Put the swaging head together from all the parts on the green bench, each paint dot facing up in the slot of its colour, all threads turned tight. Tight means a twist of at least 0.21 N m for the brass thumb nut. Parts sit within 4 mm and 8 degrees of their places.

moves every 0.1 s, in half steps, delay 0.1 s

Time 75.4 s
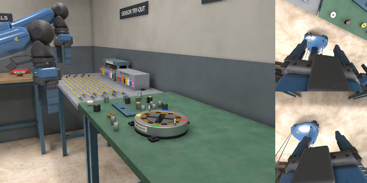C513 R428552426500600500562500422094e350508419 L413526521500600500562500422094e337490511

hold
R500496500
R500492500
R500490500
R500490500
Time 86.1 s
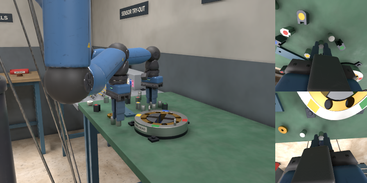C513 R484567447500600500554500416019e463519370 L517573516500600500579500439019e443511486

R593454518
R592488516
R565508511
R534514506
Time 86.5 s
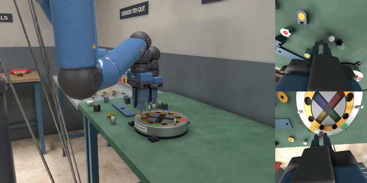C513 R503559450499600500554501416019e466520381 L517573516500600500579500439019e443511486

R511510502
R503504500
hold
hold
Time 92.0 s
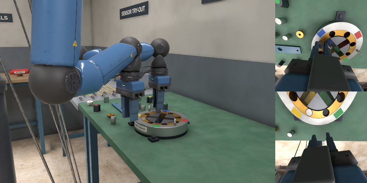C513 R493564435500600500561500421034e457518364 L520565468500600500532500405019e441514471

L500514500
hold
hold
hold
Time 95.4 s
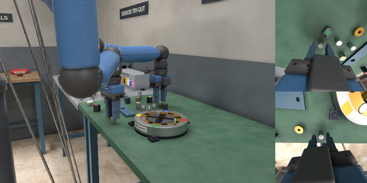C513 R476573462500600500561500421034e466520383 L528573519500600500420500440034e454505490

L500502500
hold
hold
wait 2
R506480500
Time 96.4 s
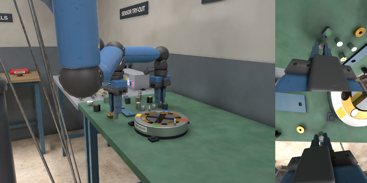C513 R480565462500600500563500422019e466520385 L528573519500600500420500440019e454505490

R606484503498494499500
R602498501498494499500
R584502501500494497500
R552506501
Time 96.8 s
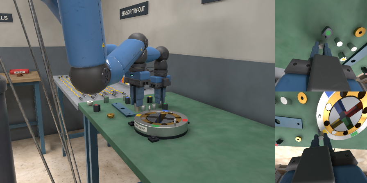C513 R502560463499600500566501425019e471519392 L528573519500600500420500440019e454505490

R524508500
R508506499
R502502501
hold
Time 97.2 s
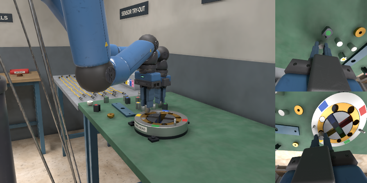C513 R509561463500600500567500426019e472518393 L528573519500600500420500440019e454505490

hold
hold
R500502500
R498506499
R498512499
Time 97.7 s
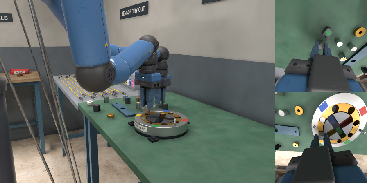C513 R509562463500600500567500426019e473518394 L528573519500600500420500440019e454505490

R500518500
R500522500
R500522500
R500518500
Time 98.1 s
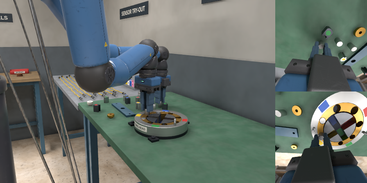C513 R509566463500600500567500426019e472519393 L528573519500600500420500440019e454505490

R500512500
hold
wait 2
R500500500500500500510
hold
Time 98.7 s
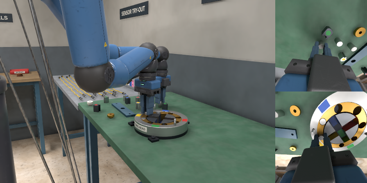C513 R509568463500600500567500426019e472519393 L528573519500600500420500440019e454505490

hold
hold
hold
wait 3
R501490498500498500500
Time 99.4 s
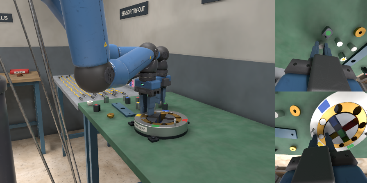C513 R509568463500600500567500426029e472519393 L528573519500600500420500440019e454505490

R505474494500496500500
R523472483500488500500
R547484467500476500500
R572494454500462500507 L497490495
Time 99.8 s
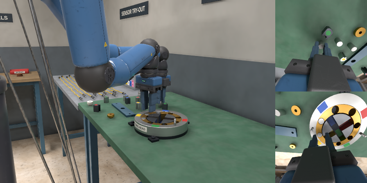C513 R511564461500600500570500429029e472519392 L528573519500600500420500440019e454505490

R597498449500450500500 L493470486
R612500457500444500500 L486444461
R620500469498440499500 L475422425
R625498484498440499500 L474430395
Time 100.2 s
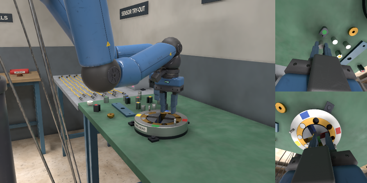C513 R531564451499600501590501457029e478518393 L526567515500600500420500440019e451508487

R625498500498440499500 L480460379
R614498512500446497500 L497486373
R596500520500458497500 L518498373
R567500521500470500500 L533506380
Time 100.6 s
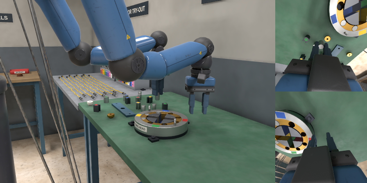C513 R557564450500600500600500500036e494512402 L522557490500600501420501440019e444512477

R538498514500482500500 L544516392
R515498507 L541520416
L528516450
L514510478
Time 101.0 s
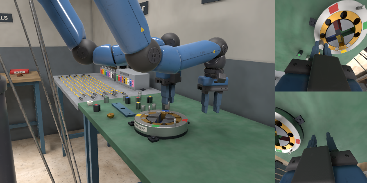C513 R568564453499600500599501515036e503507407 L531560467499600501420500440019e451509470

hold
hold
hold
hold
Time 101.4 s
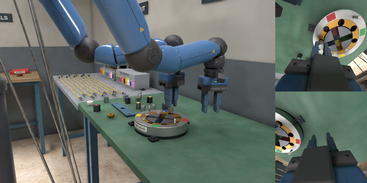C513 R567564453500600500599500515036e503507407 L532561465500600500420500440019e453508469

hold
L498502499
L498506499
L500512500
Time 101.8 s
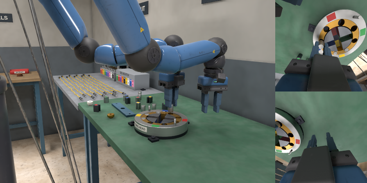C513 R567564453500600500599500515036e503507407 L532562465500600500420500440019e453508469

L500516500
L500520500
L500522500
L500518500
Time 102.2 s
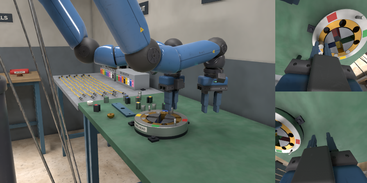C513 R567564453500600500599500515036e503507407 L532565465500600500420500440019e453508469

L500512500
hold
hold
hold
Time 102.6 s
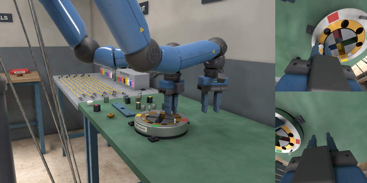C513 R567564453500600500599500515036e503507407 L532569465500600500420500440019e453508469

L500500500500500500510
hold
hold
hold
hold
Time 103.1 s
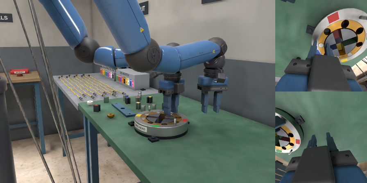C513 R567564453500600500599500515036e503507407 L532569465500600500420500440029e453508469

L498498499
L499492502500502500500
L498482509500504500500
L493480526500512500500
L488490550500524500500
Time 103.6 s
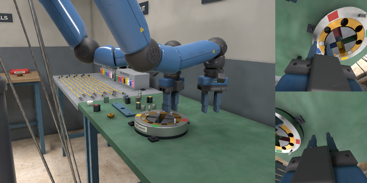C513 R567564453500600500599500515036e503507407 L532566466500600500418500443029e452508469

R497500503 L483498581500536500507
R495500509 L478500608500548500500
R485500527 L475500624500556500500
R469498550 L475498629500560500500
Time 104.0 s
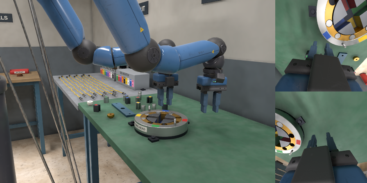C513 R567564455500600500599500515036e502507407 L528566485500600500405500470029e449510475

R451498574 L474498631500562500500
R437500594 L474500631501562498500
R431500607 L472500630503562500500
R428498613 L475500627503560500500
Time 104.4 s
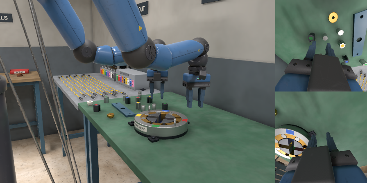C513 R555564472500600500599500515036e500506414 L522565514500600499401501516036e447510485

R427498611 L477500612500554500500
R428500610 L481500592500544500500
R436502598 L487502563503530500500
R448506582 L492506533503516500500
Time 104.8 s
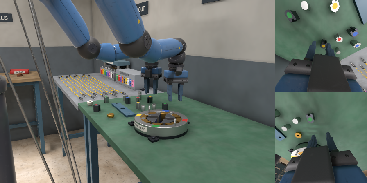C513 R539564497500600499599500515036e497499428 L518566537500600499414501551036e449507495

R461510557 L498506511
R479512530 L500502503500502500500
R492510512
L500500497
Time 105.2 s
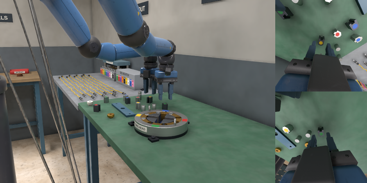C513 R532567508500600500599500515036e496492438 L517567540500600500416500555036e449506498

hold
hold
hold
hold
R500510500 L500510500500502500500
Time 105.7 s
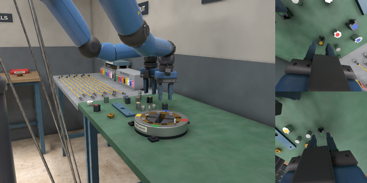C513 R532567508500600500599500515036e496491439 L517567540500600500416500555036e449506497

R501522498500504500500 L498520499
R501526498 L498526499500502500500
R501526498500502500464 L500528500500502500464
R500518500 L500518500
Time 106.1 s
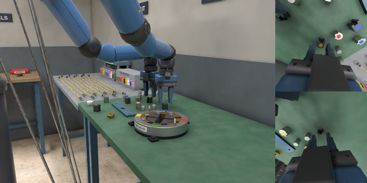C513 R533572508500600500599500513036e497490440 L517572540500600500417500556036e449506498

R500508500 L500508500
hold
hold
hold
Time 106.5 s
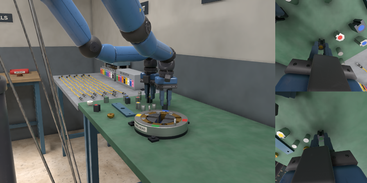C513 R533573508500600500599500513021e498489441 L517574540500600500417500556022e450505498

hold
hold
hold
L500498497
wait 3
L500496500
hold
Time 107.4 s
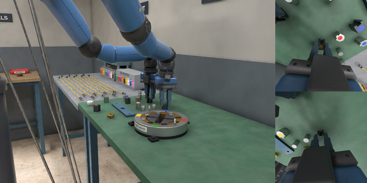C513 R533573508500600500599500513022e498489441 L517574540500600500417500556022e450505498

hold
hold
R498480493
R496458483501504498500
